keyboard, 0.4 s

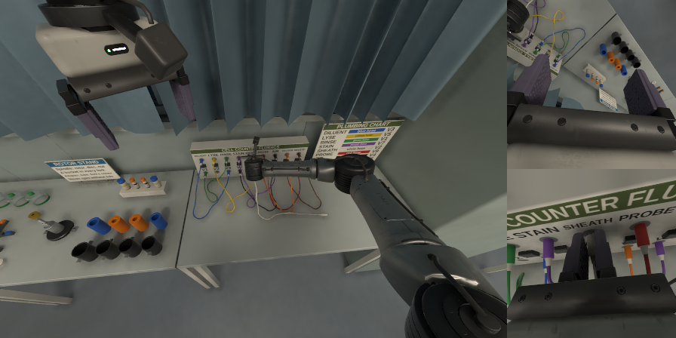R -10 565 578, -8 51 86, 100 0 9, 12. L -143 128 207, 0 100 0, -76 0 -65, 94. Base. Camera 724, 0 74 67, 100 0 0

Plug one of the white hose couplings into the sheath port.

R> f2 s4 k1 x12
